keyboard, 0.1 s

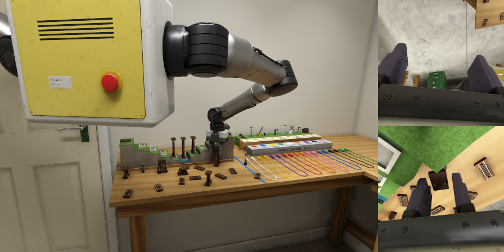R 132 365 1008, 0 100 0, 91 0 -41, 34. L -555 -158 906, 0 100 0, 99 0 -16, 94. Base. Camera 444, 0 24 97, 100 0 0

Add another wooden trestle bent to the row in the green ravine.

R> x34
